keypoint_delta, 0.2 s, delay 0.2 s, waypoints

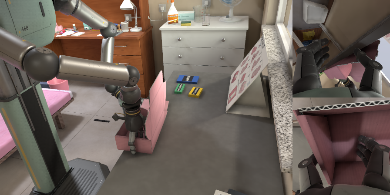R -101 658 782, 0 100 -1, 27 1 96, 85, tips 0 -53 145, 23 51 146, 0 51 146, -23 51 146. L -107 711 1088, 65 44 -61, 70 -67 26, 66, tips 0 43 145, 23 -41 147, 0 -40 147, -23 -41 147. Base. Camera 1439, -5 49 87, 100 10 0

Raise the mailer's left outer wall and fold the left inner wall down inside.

R499509503495497488497504496t500500500i500499500m500502501r500498500 L500463500502493497496499494t500500500i500499500m500500500r500500500 B500500500
